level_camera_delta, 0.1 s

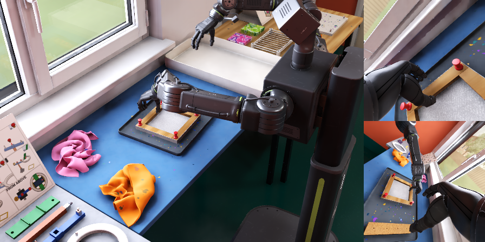R 76 916 1717, -14 99 -4, -82 -14 -56, 71, tips 13 -3 104, 20 78 105, 5 82 105, -8 34 55, -18 32 50. L -147 1143 1583, 0 100 0, 87 0 -50, 47, tips 12 -10 105, 18 -69 106, 3 -69 105, -10 -69 102, -23 -69 92. Base. Camera 1193, -1 61 79, 100 1 0

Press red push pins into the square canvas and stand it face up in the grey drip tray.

R500500500500500500481t500512500i500492500m500488500r500500500l500500499 L499520500500500500493t500496500i500504500m500505500r500505500l500505500 B500500500
